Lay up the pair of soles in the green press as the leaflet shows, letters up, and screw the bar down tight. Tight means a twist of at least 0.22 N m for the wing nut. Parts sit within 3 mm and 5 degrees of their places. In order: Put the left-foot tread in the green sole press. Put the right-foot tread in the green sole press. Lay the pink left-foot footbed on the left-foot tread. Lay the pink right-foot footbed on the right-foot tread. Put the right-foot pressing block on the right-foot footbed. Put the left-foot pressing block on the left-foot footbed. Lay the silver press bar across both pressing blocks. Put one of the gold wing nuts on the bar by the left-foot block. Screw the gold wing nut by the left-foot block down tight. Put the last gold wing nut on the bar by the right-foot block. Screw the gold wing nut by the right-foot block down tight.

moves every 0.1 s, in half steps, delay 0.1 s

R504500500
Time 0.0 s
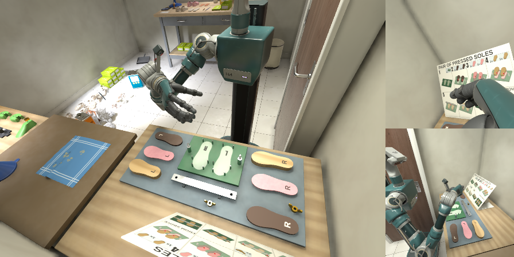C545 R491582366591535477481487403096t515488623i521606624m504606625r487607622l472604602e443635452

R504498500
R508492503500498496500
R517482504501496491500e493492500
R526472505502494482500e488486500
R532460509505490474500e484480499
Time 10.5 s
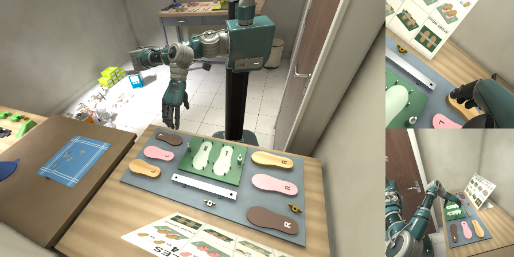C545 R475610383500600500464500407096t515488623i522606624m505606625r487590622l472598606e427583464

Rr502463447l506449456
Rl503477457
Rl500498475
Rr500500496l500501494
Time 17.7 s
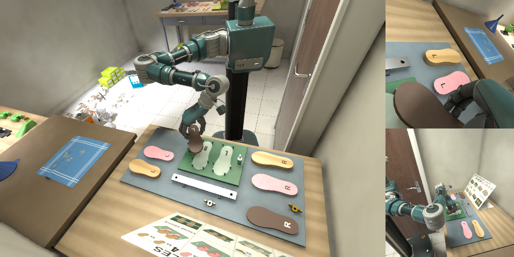C545 R489630376499600500401499487040t515522624i523579625m506576625r490542556l478542551e448575423

R617502440499560502500e637430393
R606518447500556500500e631450418
R581538459500546500500e615474439
R551552476500530500500e579494463
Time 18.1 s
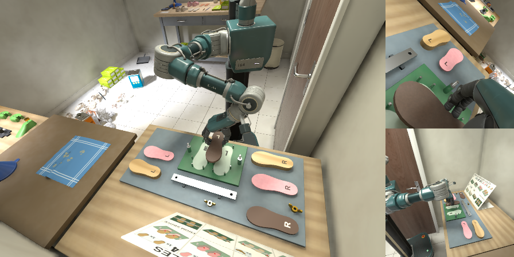C545 R510634364498600501403497526040t515522624i523579625m506576625r490542556l478542551e474564404

R523550491498514499500e542506479
R507536500e514508493
hold
hold
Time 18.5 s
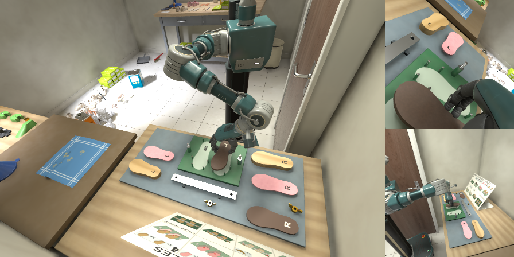C545 R513642363498600501405498532040t515522624i523579625m506576625r490542556l478542551e480565402

hold
hold
R502500501500498500500
R506502502500496500500
R509502501498494499500
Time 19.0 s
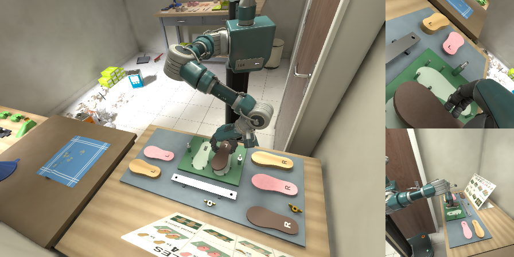C545 R513642363498600501405498531040t515522624i523579625m506576625r490542556l478542551e480565402

R512502500497492501500
R509502501
R506506502
R502508501
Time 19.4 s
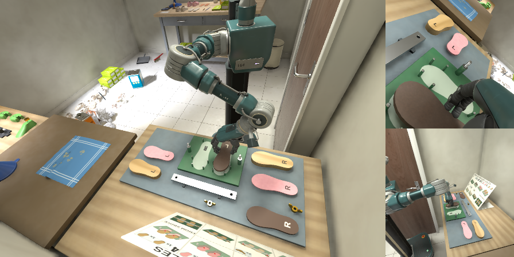C545 R515643362498600500404498527040t515522624i523579625m506576625r490542556l478542551e481565401

R502508501
R501508503
R501508503
R501508503
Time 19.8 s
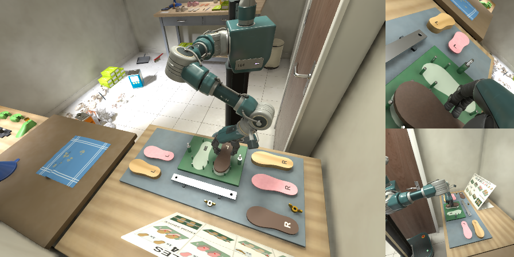C545 R515645362498600500404498528040t515522624i523579625m506576625r490542556l478542551e481566401

R502508501
R502508501
R502508501
R502508504
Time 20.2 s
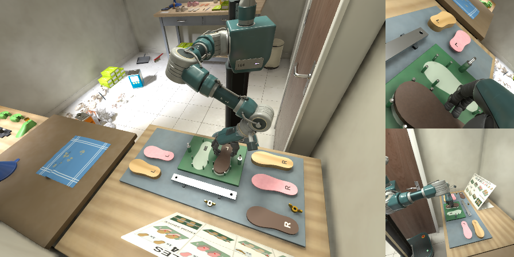C545 R515647362498600500404498528040t515522624i523579625m506576625r490542556l478542551e481568401

R502508504
R503508502
R502508501
R502508501
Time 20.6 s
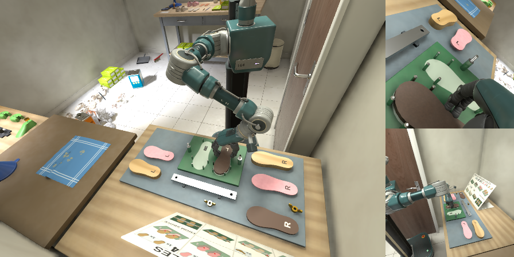C545 R515649362498600500404498528040t515522624i523579625m506576625r490542556l478542551e481569400

hold
hold
R502498501
hold
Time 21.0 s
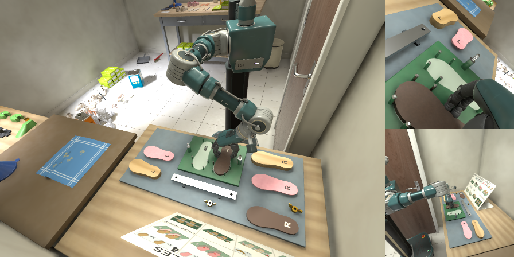C545 R515649362498600500404499528040t514522624i523579625m506576625r490542556l478542551e481569400

hold
hold
Rt502517496i499491499m500491497r500501500
Rt501508499i500496500m500496499
Rt500499500i500501500m500500501r500499500
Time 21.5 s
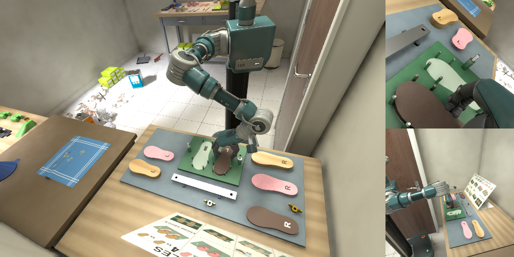C545 R515649362498600500404498528040t514522624i523579625m506576625r490543556l478542551e481569400

Ri500501500m500501500r500499500
Rt500499500i500501500m500501500
Rt500499500i500502500m500502500
Rt500497500i500504500m500503500
Rt500488500i500508500m500508500r500500503l501498502
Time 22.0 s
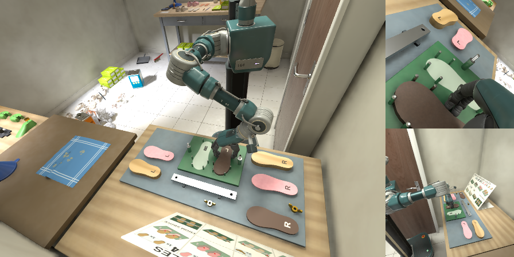C545 R515649362498600500404498528047t514519624i523583626m507580625r490542556l478542551e481569400

Rt501488500i500505500m500506500r500499504l501497503
Rt501493500i500501500m500502500r500499507l500498506
Ri500497500
R501480503i500496500r500500504l500500503
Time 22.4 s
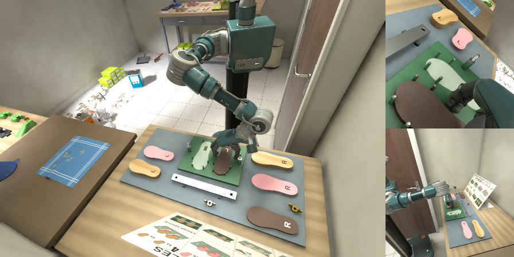C545 R515649362498600500404498528062t515509624i523587626m507585625r490541563l478539557e481569400

R501452503r500500502l501500502
R504428498489492498500r500500502l501500502
R509422489473484497500
R516430479461474498500
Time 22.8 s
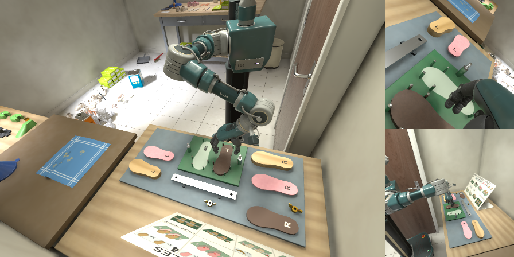C545 R515637361500600492403502522060t515509624i523584626m507584625r490541566l479539559e478562403

R519442470456466502500e487454520
R528456456458458506500e500464512
R534466443462452511500e509476504
R537480431471448515500e522486495
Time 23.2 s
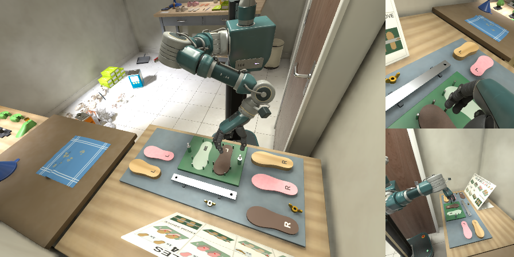C545 R520627351503593464400501494060t515509624i523584626m507584625r490541566l479539559e477554406

R540488426480444520500e525498490
R541496422488444523500e520522484
R541504422493444526500
R539510421497444527500
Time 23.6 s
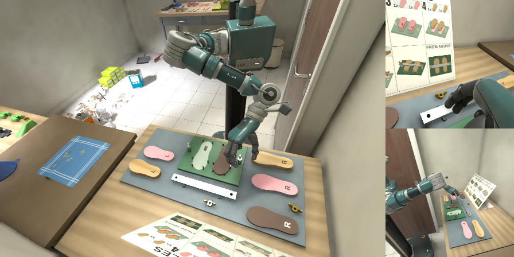C545 R528626335504590456411484457060t515509624i523584626m507584625r490541566l479539559e482556403

R542512420504442527500
R539518421513444525500e530514486
R538520422521448523500e536514485
R535520427533452519500e540522483
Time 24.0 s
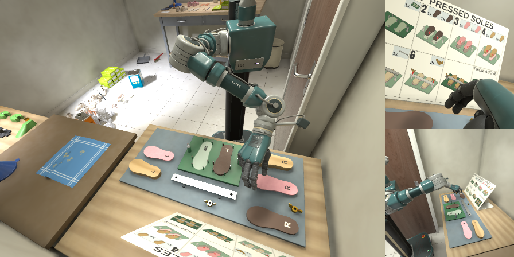C545 R536629319503594466438475426060t515509624i523584626m507584625r490541566l479539559e488559400

R534520432541456514500e543538480
R529518440541464510500e548558476
R524516451538472508500
R514512471526482505500
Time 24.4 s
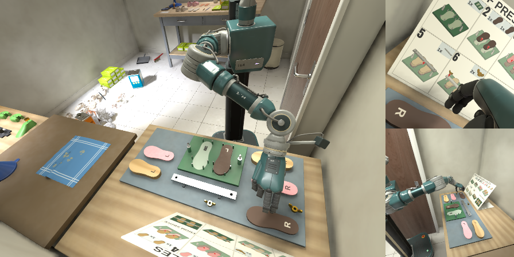C545 R542633307500600494461494408060t515509624i523584626m507584625r490541566l479539559e498568396

hold
R502500501
hold
hold
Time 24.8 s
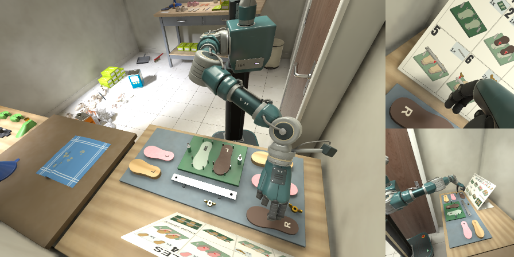C545 R542634306500600498465498406060t515509624i523584626m507584625r490541566l479539559e501569396

R510518492
R518540476
R524562470
R522566474500502500500
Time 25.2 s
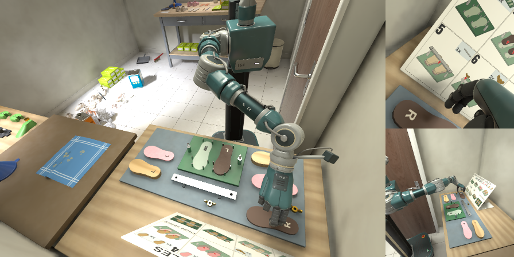C545 R545641301500600499465499406060t515509624i523584626m507584625r490541566l479539559e508576394

R514560485
R506546494
R502532501
R501522503
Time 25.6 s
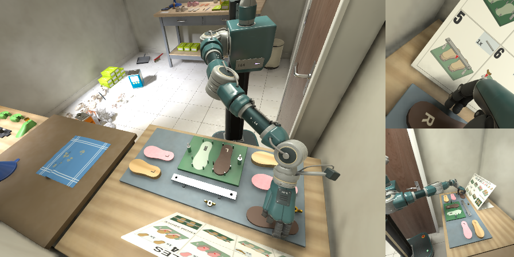C545 R547651299500600499464499407060t515509624i523584626m507584625r490541566l479539559e515585394

R501512503
hold
Rt500501500i500501500
hold
Rt500502500i500500499m500499500
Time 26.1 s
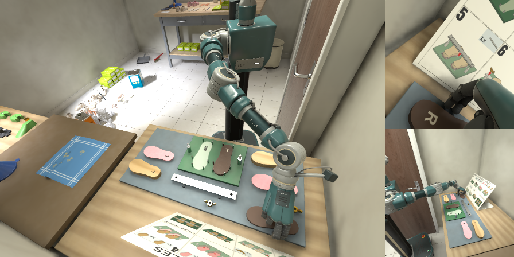C545 R547652299500600498464498407060t515508624i523584625m507584625r490541566l479539559e515586394

Rt500507500i500494500m500494500
Rt500513500i500488500m500488500
Ri500488500
Rt500512500i500488500m500488500
Rt500511500i500502500m500493500
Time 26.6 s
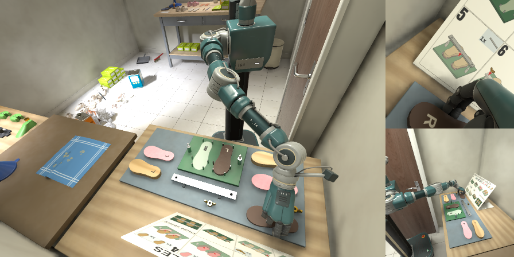C545 R547652299500600499464499407045t515512625i524571626m507573625r490541566l479539559e515586394

Rt500503500i500500499m500499500
Rt501511499i500497499m499497499r500500499l500500499
Rt501518497i499491498m499493497r500500497l500500497
Rt502522496i499491498m499492497l501500497
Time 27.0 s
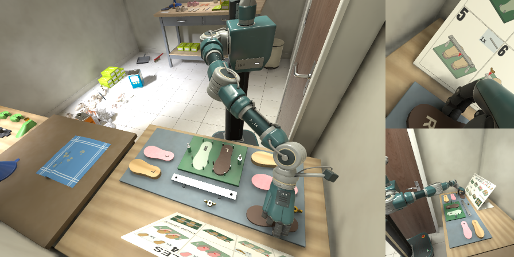C545 R547652299500600499464499407043t515513625i524570625m506571625r490541565l479539558e516586394

Rt502524496i499490498m500490497r500500497
R499488502499498502500t502523496r500500497l501501498
R499462502499496502500l501500498
R491426511497484501500i499490498r500500497l500500498
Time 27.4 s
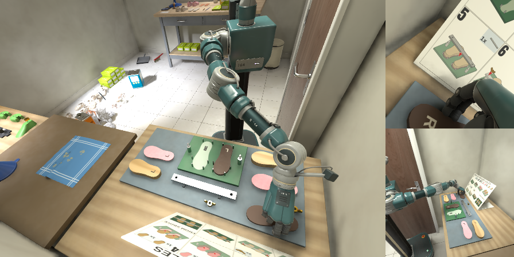C545 R547650299500600499465499406040t515515624i524569625m506570625r490541561l479540555e514584394

R481398530498468499500l500500498
R460406555498454499500m499490497r500501497l500500498e365426518
R444436580500448500500e349440536
R430468598500444500500r500501498l500501498e341464552
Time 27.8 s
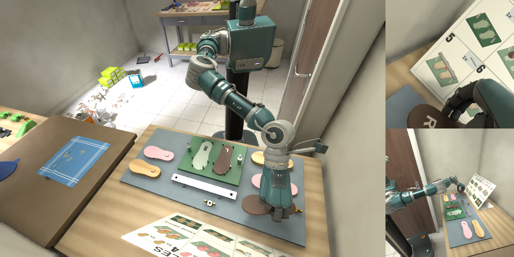C545 R540633308500600498492498400040t515515624i524569625m506570625r490541558l479539553e489570398

R427484606501440498500e346484565
R426492607503438499500e359498576
R426494607503436499500r499501499l500501499e374508581
R426494607503436499500
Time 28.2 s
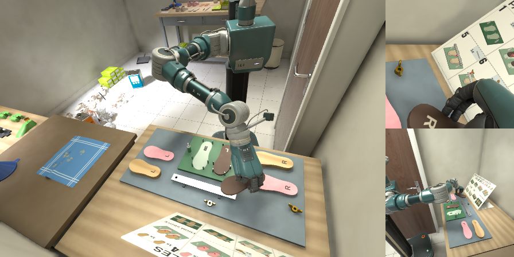C545 R524631329501600498534498406040t515515624i524569625m506570625r490542557l478541551e460568413

R425496606501436498500
R424496608501436498500
R424496608500438500500
R425496609502440501500
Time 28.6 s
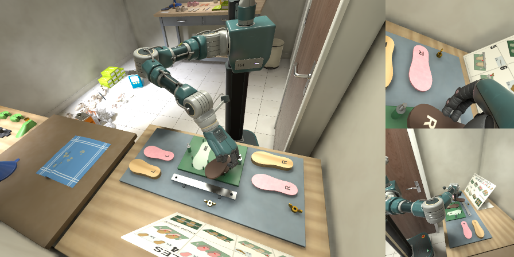C545 R509630350501600498570498429040t515515624i524569625m506570625r490542556l478541551e441574432

R426502607503442499500e447524590
R435520594503448499500
R452544571501458498500
R472556544503472499500t500521496m500491497r500501499l500501500
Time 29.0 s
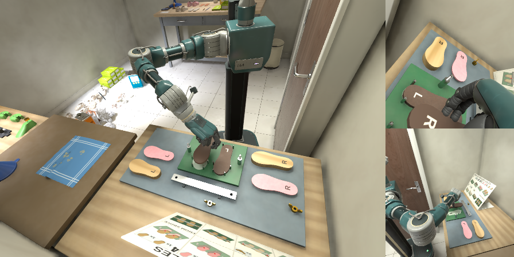C545 R496634369501600499591498458040t515515624i524569625m506570625r490542556l478541551e432579447

R487552520
R498534506
hold
hold
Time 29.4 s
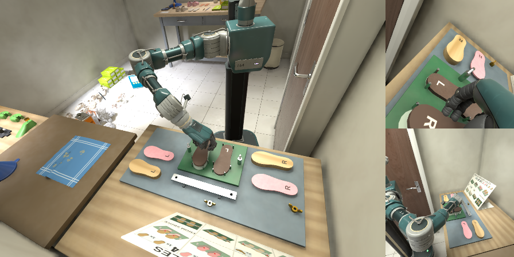C545 R494642371502600500593499463040t514515624i524569625m506570625r490543556l478542551e432581448

hold
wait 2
R502500504497502501500
R502500504497506501500
R503502507497508501500
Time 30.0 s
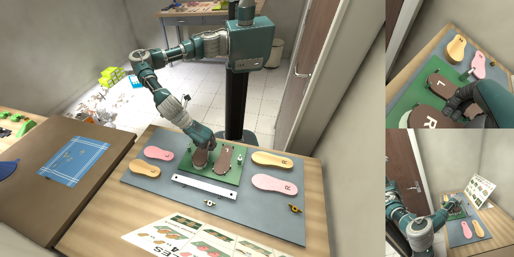C545 R494642371501600500592499462040t514515624i524569625m506570625r490543556l478542551e431581449

R503502507497508501500
R504504505499506502500
R503506502t502521496
R502508501
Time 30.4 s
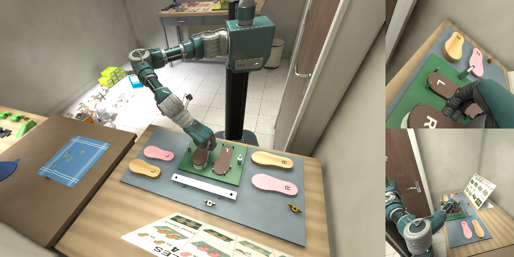C545 R494643372501600499590499457040t514515624i524569625m506570625r490543556l478542551e431581450

R501508503
R501508503
R502508501
R502508501
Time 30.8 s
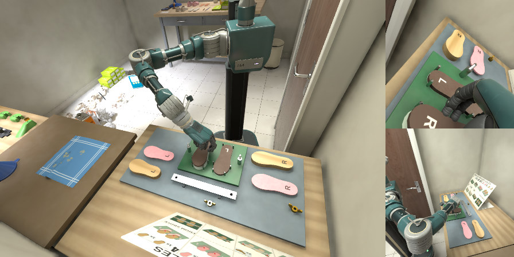C545 R494645372501600499590499457040t514515624i524569625m506570625r490543556l478542551e431582450

R503508502
R503508502
R503508502
R502508501
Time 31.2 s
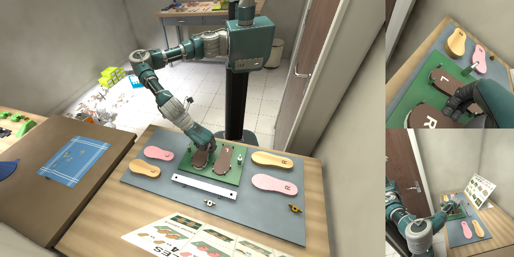C545 R494647372501600499590499457040t514515624i524569625m506570625r490543556l478542551e431582449

R501510503
R501508503
R501508503
R502506501
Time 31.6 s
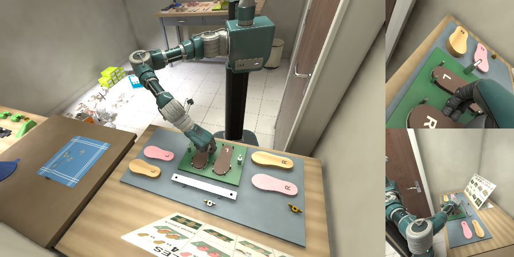C545 R494649372501600499590499457040t514515624i524569625m506570625r490543556l478542551e431583449

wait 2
Rt502515498i499492498m500493498
Rt500504500i500498500m500498500
Rt500499500i500501500m500501500
Rt500499500i500501500m500501500
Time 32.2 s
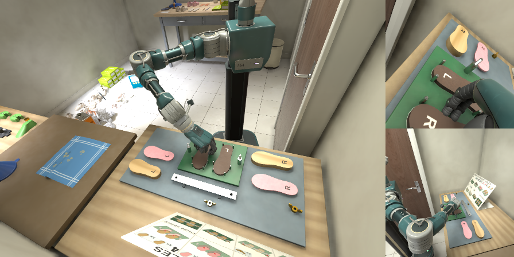C545 R494649372500600499590499457042t514513624i524570625m506571626r490543556l478542551e431583449

Rt500499500i500502500m500502500
Rt500498500i500502500m500502500
Rt500494500i500508500m500508500r500499502l500499501
Rt500490500i500514500m500514500r500498504l500499503
Rt500490500i500510500r501497505l500499505
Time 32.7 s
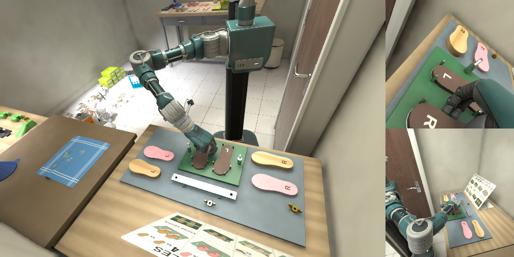C545 R494649372501600499590499457050t515512624i524577625m506577626r490542557l478542551e431583449

Rt500491500r500499506l501499503
R502494504r500500503l502497504
R502470504t501502500m500500499r500500505l501498505e496488507
R501442503496502500500t501510500i500497500m500496499r500500503l501499503e496482517
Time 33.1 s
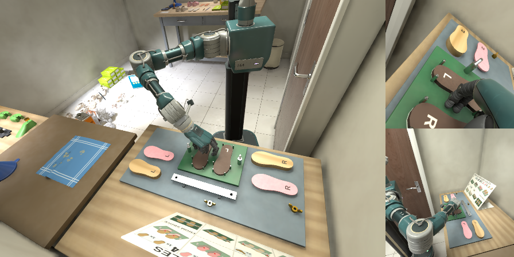C545 R494649372501600499590499457068t515502624i524584625m506587625r490541563l479539557e431582450

R497428505482508505500t501519499i499493499m500492499r500500499l500501499e489480536
R492432509469516511500t500501500i500501500m500499501r500500501l500501501
R485442512458524513500t499496500i500503500m500502501
R481454511454530513500
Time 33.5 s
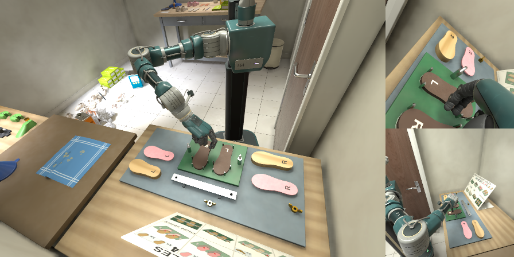C545 R492635372495599484587496451054t515513624i523582625m506582625r490540565l479539559e428580460

R471460512451534509500t500498500
R461464513453538503500
R448470514456542495500
R441476514463546488500
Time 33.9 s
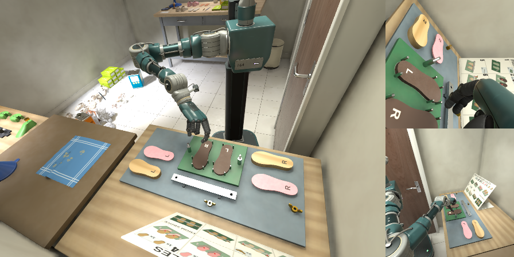C545 R485627374484588456573481434060t515509624i524584625m506584625r490540566l479539560e426583478

R435484513472550480500
R429492511480550473500
R427502510484552469500e508520558
R427510510490552467500e507524548
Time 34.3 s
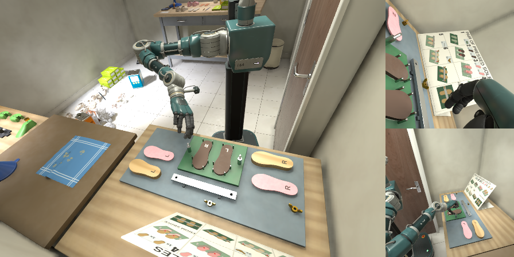C545 R471624376480582446542458420060t515509624i524584625m506584625r490540566l479539560e427585492

R428514508497552467500
R431518508507550467500
R436520507521546468500
R441520503531542467500
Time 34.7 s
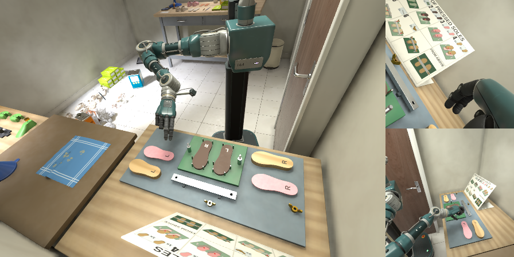C545 R456628377482587454501454411060t515509624i524584625m506584625r490540566l479539560e427587495

R448520500538536470500
R455518500543532473500
R460516500546528477500
R469512499541522481500
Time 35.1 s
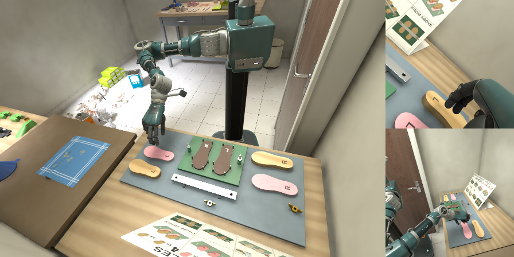C545 R445633378494598483471482406060t515509624i524584625m506584625r490540566l479539560e426584486

R483506501524512489500
R496500502509504497500
R501498503
hold
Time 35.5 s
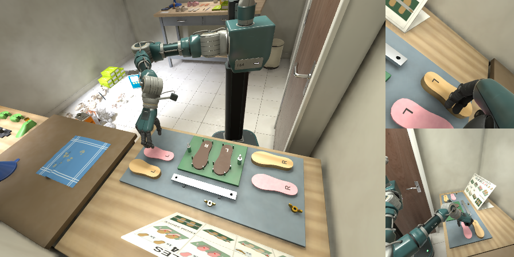C545 R442634379500600499463499407060t515509624i524584625m506584625r490540566l479539560e426583482

R504504498
R512524484
R520546472
R521562471
